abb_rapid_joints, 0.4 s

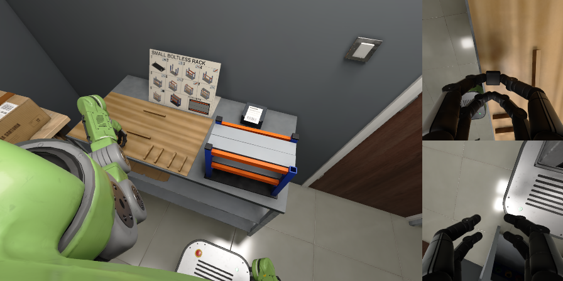R joints -20 -9 -12 53 151 45 95, 157 -220 516, -1 -21 -98, -31 93 -19, 40, tips 18 -28 147, 18 28 147, -18 28 147, -18 -28 147. L joints 51 25 35 31 145 110 -97, 418 621 884, 1 0 -100, 99 -16 1, 18, tips 18 18 146, 18 -17 146, -18 -5 146, -18 4 146. Torso joints 789. Base. Head 20 55. Camera 100 27 1625, 54 19 -82, 34 -94 0
T_ROB_R: MoveAbsJ [-20.0,-8.8,-11.5,53.0,150.6,44.9,94.7], vmax, fine, tool0;
T_ROB_R: g_MoveTo 39.7;
T_ROB_R: Set_thumb [18.4,-27.9,146.7];
T_ROB_R: Set_index [18.4,27.8,146.9];
T_ROB_R: Set_middle [-18.4,27.8,146.9];
T_ROB_R: Set_ring [-18.4,-27.8,146.9];
T_ROB_L: MoveAbsJ [51.5,24.5,35.0,31.5,144.5,110.3,-96.6], vmax, fine, tool0;
T_ROB_L: g_MoveTo 18.3;
T_ROB_L: Set_thumb [18.3,17.5,145.5];
T_ROB_L: Set_index [18.4,-16.8,145.5];
T_ROB_L: Set_middle [-18.4,-5.5,146.0];
T_ROB_L: Set_ring [-18.4,3.7,146.2];
Set_torso [788.7];
Set_base [0.0,0.0,0.0];
Set_head [19.9,54.9];

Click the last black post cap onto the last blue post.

T_ROB_R: MoveAbsJ [-19.9,-8.1,-11.8,51.8,150.5,44.1,95.2], vmax, fine, tool0;
T_ROB_R: g_MoveTo 39.8;
T_ROB_R: Set_thumb [18.4,-28.2,147.2];
T_ROB_R: Set_index [18.4,28.1,147.0];
T_ROB_R: Set_middle [-18.4,28.1,147.0];
T_ROB_R: Set_ring [-18.4,-28.1,147.0];
T_ROB_L: MoveAbsJ [44.2,17.5,48.9,33.3,136.7,123.8,-105.8], vmax, fine, tool0;
T_ROB_L: g_MoveTo 3.5;
T_ROB_L: Set_thumb [18.3,-8.1,132.8];
T_ROB_L: Set_index [18.4,19.5,124.4];
T_ROB_L: Set_middle [-18.4,31.3,119.4];
T_ROB_L: Set_ring [-18.4,-33.8,119.1];
Set_torso [790.9];
Set_base [0.0,-0.1,0.0];
